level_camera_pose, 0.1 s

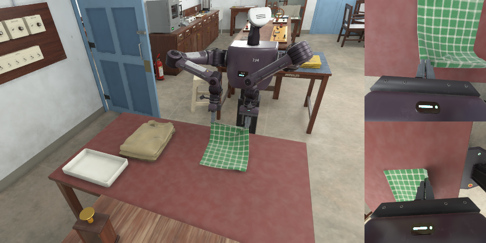R 146 791 1191, -10 97 -23, 37 25 90, 2. L 348 789 1107, -10 97 -22, -92 0 39, 2. Base. Camera 932, -4 55 83, 100 7 0
R537698548490597477537525590002 L587697527490597478408500539002 B500500500

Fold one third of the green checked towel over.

R536698548491597478536523590000 L587698527490597479408499538000
